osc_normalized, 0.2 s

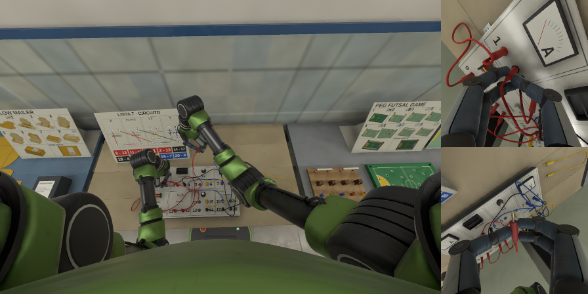R 448 99 206, -35 -31 -88, -29 -86 42, 7, tips 0 -12 128, 12 12 130, -12 12 130. L 334 290 62, -36 14 -92, 72 -58 -37, 0, tips 0 2 140, 12 -16 147, -12 1 142. Base. Head 0 62. Camera 95 0 905, 47 0 -88, 0 -100 0

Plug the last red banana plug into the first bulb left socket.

[0.000, 0.000, 0.000, 0.000, 0.000, 0.000, 1.00, 0.000, 0.000, 0.000, 0.000, 0.000, 0.000, 0.000, 0.000, 0.000, 0.001, 0.005, 0.015, 0.000, 0.000, 0.000, 1.00, 0.000, 0.088, 0.056, 0.000, -0.079, 0.043, 0.000, -0.080, 0.036, 0.000, 0.000, 0.000, 0.000, 0.000]
